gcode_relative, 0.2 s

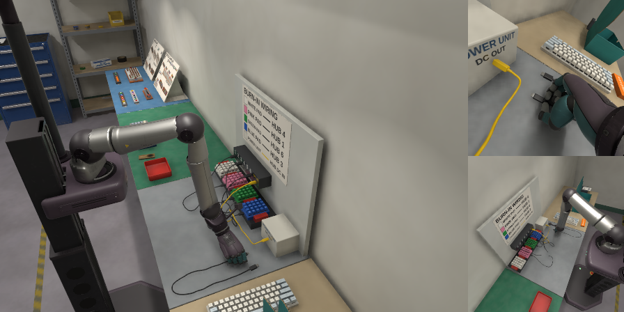R 497 -261 795, 24 3 -97, 12 -99 0, 1, tips 18 33 106, 19 55 108, 6 44 74, -10 40 66, -21 39 60. Base. Camera 150 -1076 1838, 31 78 -54, 92 -38 -2

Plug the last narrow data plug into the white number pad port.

G91 G1 X-0.4 Y-0.2 Z-0.2 A-0.2 B0.0 C0.0 S0.0
M100 (thumb) 1.7 13.3 -7.6
M100 (index) 2.7 -12.3 -8.2
M100 (middle) 0.2 -0.2 -3.4
M100 (ring) 0.1 0.1 -2.6
M100 (little) 0.8 0.0 -3.0
